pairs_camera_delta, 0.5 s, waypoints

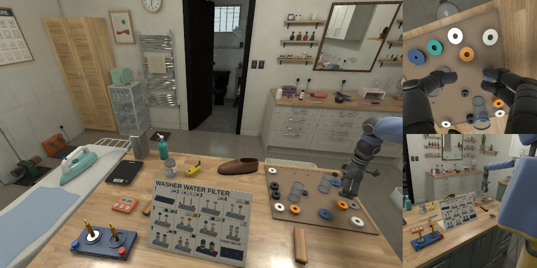R 703 278 906, 0 86 51, -51 44 -74, 47, tips 0 -36 159, 15 34 161, -15 34 160. Base. Camera 838, -1 -86 -51

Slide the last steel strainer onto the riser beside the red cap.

position x=+100 y=+45 z=+33 rotation rx=+0.4 ry=+1.3 rz=+0.3 thumb thumb_x=+0 thumb_y=+0 thumb_z=+0 index index_x=+0 index_y=+1 index_z=+0 middle middle_x=+0 middle_y=+1 middle_z=+0 | base forward=+0 left=+0 turn_left=+0.0
